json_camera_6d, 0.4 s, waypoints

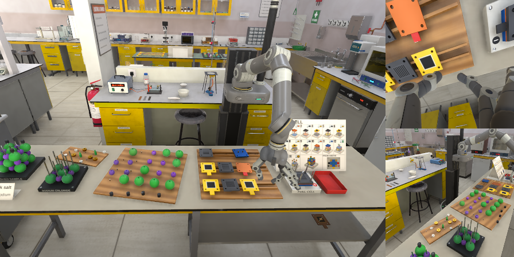R 348 229 983, -3 87 48, 94 19 -28, 35, tips 0 -30 176, 30 124 157, 0 28 178, -30 125 157. Base. Camera 775, 3 -87 -49
{"arm": {"position": [0.348, 0.229, 0.983], "rotation": [0.334, -0.449, 0.829, 0.942, 0.186, -0.279], "gripper": 0.035, "thumb": [0.000, -0.030, 0.176], "index": [0.030, 0.124, 0.157], "middle": [0.000, 0.028, 0.178], "ring": [-0.030, 0.125, 0.157]}, "base": [0.000, 0.000, 0.000]}

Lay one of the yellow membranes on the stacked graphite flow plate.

{"arm": {"position": [0.287, 0.260, 0.978], "rotation": [-0.002, -0.494, 0.869, 1.000, 0.025, 0.017], "gripper": 0.035, "thumb": [0.000, -0.030, 0.176], "index": [0.030, 0.124, 0.157], "middle": [0.000, 0.028, 0.178], "ring": [-0.030, 0.125, 0.157]}, "base": [0.000, 0.000, 0.000]}
